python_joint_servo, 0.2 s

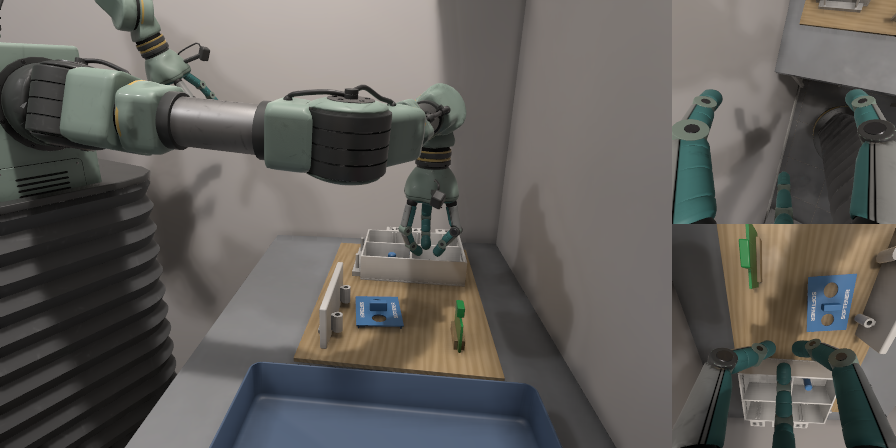R joints 72 73 -70 82 -132 112 62, 453 -554 133, 1 0 -100, 2 100 0, 23, tips 0 -20 147, 17 10 146, -17 10 147. L joints 158 4 -132 125 128 -39 171, 403 -2 338, 42 -12 -90, -36 -93 -5, 142, tips 0 82 147, 71 -41 147, -71 -41 147. Torso joints 369. Base. Camera -253 -833 433, 78 53 -33, 56 -83 -1
right.servo_j([1.258, 1.282, -1.213, 1.431, -2.306, 1.956, 1.083])
right.gripper.move(0.023)
right.move_thumb(0.000, -0.020, 0.147)
right.move_index(0.017, 0.010, 0.146)
right.move_middle(-0.017, 0.010, 0.147)
left.servo_j([2.765, 0.072, -2.297, 2.185, 2.226, -0.686, 2.986])
left.gripper.move(0.142)
left.move_thumb(0.000, 0.082, 0.147)
left.move_index(0.071, -0.041, 0.147)
left.move_middle(-0.071, -0.041, 0.147)
torso.move(0.369)
base.move(0.000, 0.000, 0.000)

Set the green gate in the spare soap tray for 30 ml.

right.servo_j([1.255, 1.374, -1.236, 1.413, -2.260, 1.927, 0.793])
right.move_index(0.016, 0.009, 0.146)
